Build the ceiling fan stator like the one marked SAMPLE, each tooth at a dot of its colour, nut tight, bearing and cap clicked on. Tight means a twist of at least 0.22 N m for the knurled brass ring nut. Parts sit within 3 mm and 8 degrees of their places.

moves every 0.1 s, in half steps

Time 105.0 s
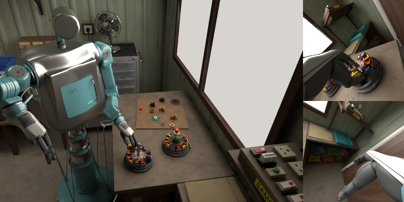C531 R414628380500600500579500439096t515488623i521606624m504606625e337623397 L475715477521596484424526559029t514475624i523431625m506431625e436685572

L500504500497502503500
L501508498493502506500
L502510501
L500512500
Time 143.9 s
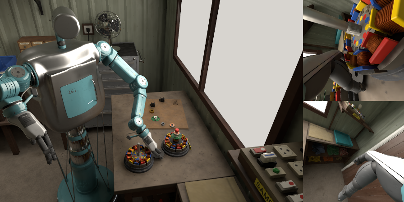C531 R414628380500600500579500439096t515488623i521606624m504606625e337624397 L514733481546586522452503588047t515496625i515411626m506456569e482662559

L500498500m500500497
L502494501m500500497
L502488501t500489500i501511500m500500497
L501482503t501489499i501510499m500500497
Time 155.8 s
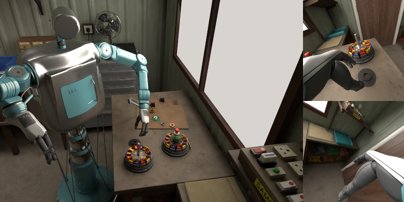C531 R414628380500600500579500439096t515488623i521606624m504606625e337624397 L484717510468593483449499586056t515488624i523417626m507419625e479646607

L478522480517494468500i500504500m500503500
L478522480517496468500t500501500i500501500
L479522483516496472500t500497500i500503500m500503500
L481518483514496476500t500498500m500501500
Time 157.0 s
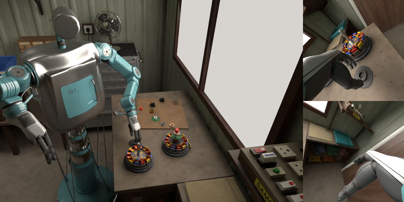C531 R414628380500600500579500439096t515488623i521606624m504606625e337624397 L479726505500600500444499583047t515484624i523423626m507422625e469664597

L498542499
L498530499
L500516500
hold
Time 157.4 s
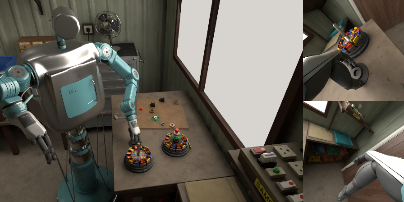C531 R414628380500600500579500439096t515488623i521606624m504606625e337624397 L478732505500600500444500583047t515484624i523423626m507422625e467666596

L500502500i500499500
hold
Lt500497500i500503500m500503500
Lt500491500i500509500m500508500
Lt500488500i500512500m500512500
Lt500488500i500506500m500510500
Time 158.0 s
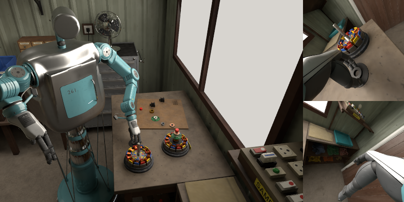C531 R414628380500600500579500439096t515488623i521606624m504606625e337624397 L478732504500600500444500583035t515479625i524429626m507429626e467666596

Lt500499499i500500499m500499499
L499504502t500495498i500501498m500499498
hold
Lt500493499i499506500m500504500
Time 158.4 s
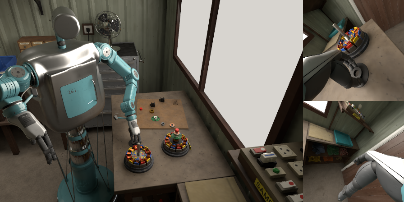C531 R414628380500600500579500439096t515488623i521606624m504606625e337624397 L478733505500600500444500583035t515478624i524428625m507428625e467666596

hold
hold
Lt501493499i500504499m500503499
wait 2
L500500500
L500494500
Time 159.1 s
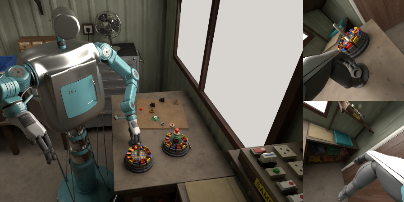C531 R414628380500600500579500439096t515488623i521606624m504606625e337624397 L478732504500600500444500583034t515478624i524429625m507430625e467666596

L500486500
L500482500
L500484500
L500488500
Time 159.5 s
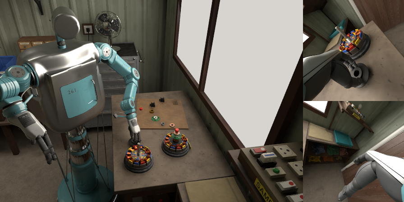C531 R414628380500600500579500439096t515488623i521606624m504606625e337624397 L478729504500600500444500583034t515478624i524430625m507430625e468665597

hold
hold
hold
L501488498
L502474496
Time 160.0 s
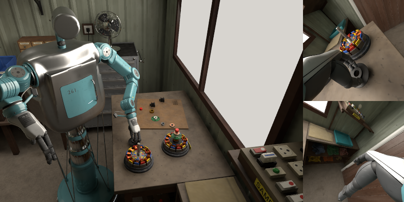C531 R414628380500600500579500439096t515488623i521606624m504606625e337624397 L478728504500600500444500583034t515478624i524430625m507430625e468665597

L503450488
L505432478e526488485
L508420464e532490470
L511416453
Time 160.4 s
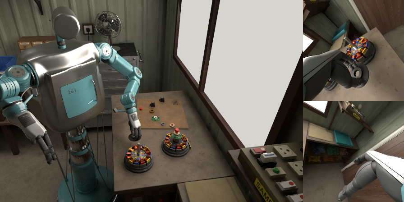C531 R414628380500600500579500439096t515488623i521606624m504606625e337624397 L479715500500600500444500583034t515478624i524430625m507430625e473663594

L514416441
L515420431
L519430421
L521444418
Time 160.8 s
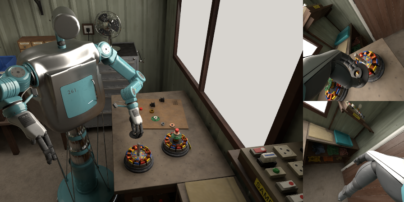C531 R414628380500600500579500439096t515488623i521606624m504606625e337624397 L483698486500600500444500583034t515478624i524430625m507430625e479664578

L518466425
L513486436t502492499i499504499
L512502449
L510508461
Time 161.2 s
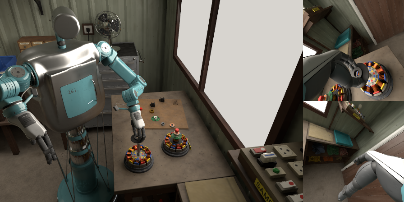C531 R414628380500600500579500439096t515488623i521606624m504606625e337624397 L486694471500600500444500583034t516478624i524429625m507430625e480664562

L506508474
L504504484
L503502493
L501502498
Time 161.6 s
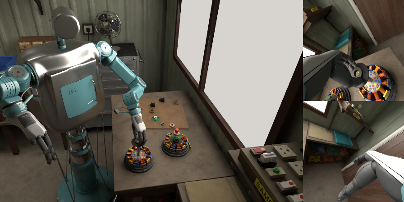C531 R414628380500600500579500439096t515488623i521606624m504606625e337624397 L487695467500600500444500583034t516478624i524429625m507430625e480664559

hold
hold
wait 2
L500504500504500502500
L502510501503500503500
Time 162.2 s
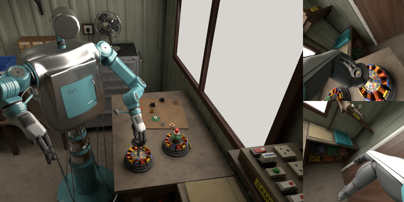C531 R414628380500600500579500439096t515488623i521606624m504606625e337624397 L487695468500600501444499583034t516478624i524429625m507430625e480664559

L502528501
L499548502502500501500t500493498
L500562500
L500564500e486512507
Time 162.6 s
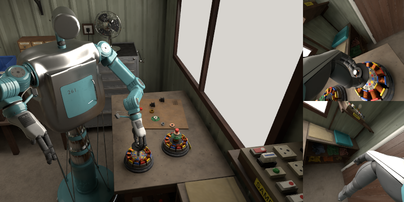C531 R414628380500600500579500439096t515488623i521606624m504606625e337624397 L487704468499600502445497583034t516478624i524429625m507430625e478666560

L500552500e491508507
L499534502
L498518499
hold
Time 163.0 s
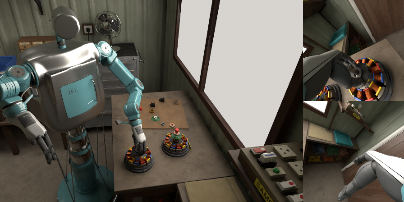C531 R414628380500600500579500439096t515488623i521606624m504606625e337623397 L487712468499600502445498583034t516478624i524429625m507430625e476668561

L500500500
hold
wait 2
L500500500498500499500
L501504498496500498500
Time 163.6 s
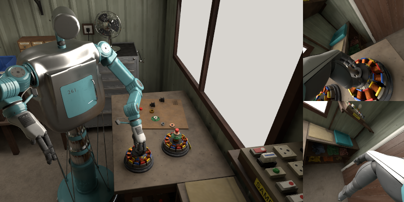C531 R414628380500600500579500439096t515488623i521606624m504606625e337623397 L487713468499600501445498583034t516478624i524429625m507430625e476668561

L501508498496500498500
L498510499t499493499
L498510499
L500512500
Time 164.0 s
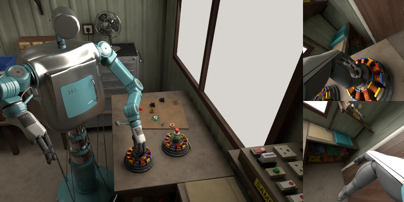C531 R414628380500600500579500439096t515488623i521606624m504606625e337623397 L487714467500600500445500583034t515478624i524429625m507430625e475669561

L500512500
L500512500
L500512500
L500512500
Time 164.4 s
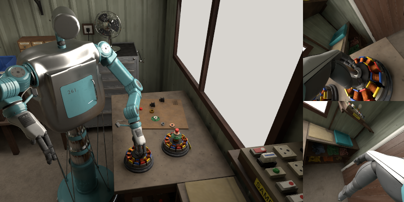C531 R414628380500600500579500439096t515488623i521606624m504606625e337623397 L487717467499600500445500583034t515478624i524429625m507430625e474669561

L500510500
L500510500
L500510500
hold
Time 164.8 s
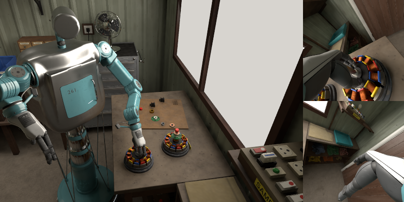C531 R414628380500600500579500439096t515488623i521606624m504606625e337623397 L487719467499600500445500583034t515478624i524430625m507430625e473670561

hold
L502502501t502493499
hold
Lt501494499i499503499
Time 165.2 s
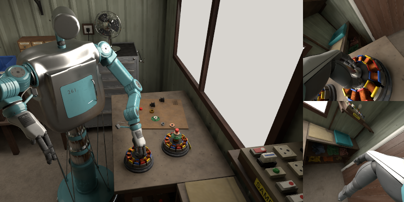C531 R414628380500600500579500439096t515488623i521606624m504606625e337623397 L487720467500600500445500583034t515478624i524430625m507430625e473670561

L500500500t500498500i500501500m500501500
L500498500t499500500i500499500m500499500
L500488500t499501500i500499500m500498500
L501478503500498500500t499502500i500498500m500498500
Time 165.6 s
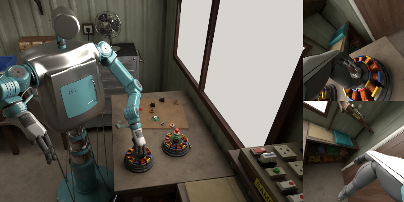C531 R414628380500600500579500439096t515488623i521606624m504606625e337624397 L487718468500600500444500583037t515480624i524428625m507428625e474670561

L507474514500494500500t500503500i500497500m500497500
L514480529500486500500t500505500i500495500m500494500
L525488560500474500500t500503500
L536496591500462500500i500497500
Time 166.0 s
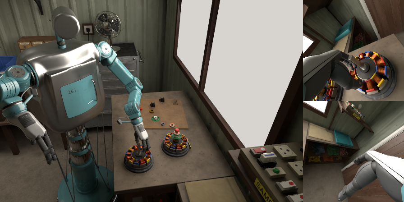C531 R414628380500600500579500439096t515488623i521606624m504606625e337623397 L491714477500600500433500574046t515484624i524423625m507423625e474669567

L540500614500452500500e491496585
L538502628501446498500e488490592
L531500634501442498500
L524502637502442501500
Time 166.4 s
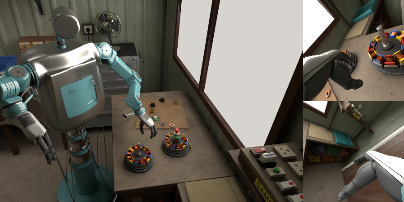C531 R414628380500600500579500439096t515488623i521606624m504606625e337624397 L499714504500600499409501542047t514484624i524422625m507422625e471668586

L518504639502442501500
L514506640502442501500
L510512640502442501500e476462581
L506516639502442501500e477456577
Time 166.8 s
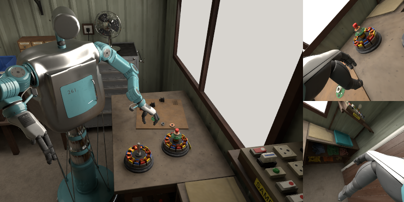C531 R414628380500600500579500439096t515488623i521606624m504606625e337624397 L502716534500600499400500501047t514484624i524422625m507422625e465661605

L506516639503442499500e477452573
L505518640503442499500
L505518640502444501500
L506518639500444500500
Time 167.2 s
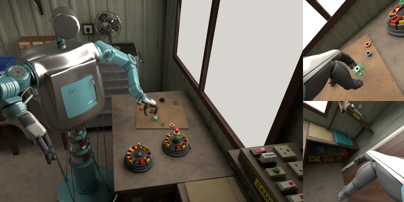C531 R414628380500600500579500439096t515488623i521606624m504606625e337624397 L503719564500600499408500460047t514484624i524422625m507422625e461650620

L509516627500448500500e490444541
L508514611502454501500e494452530
L509512579502466501500e495472517
L506508550502478501500
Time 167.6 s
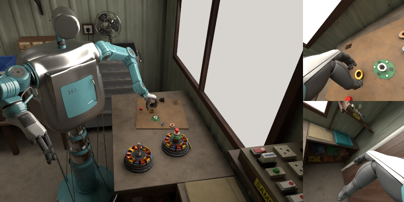C531 R414628380500600500579500439096t515488623i521606624m504606625e337624397 L504722585500600499424499435047t514484624i524422625m507422625e459639627

L504504523
L501500507
hold
hold
L500520500t501498500i500502500m500502500
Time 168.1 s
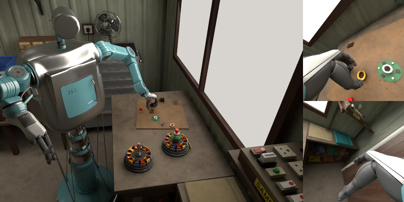C531 R414628380500600500579500439096t515488623i521606624m504606625e337624397 L505723586500600500426500433047t515484624i524422625m507422625e458639627

L500538500501500498500t501495500
L500540500t500499500
L500530500
L500518500
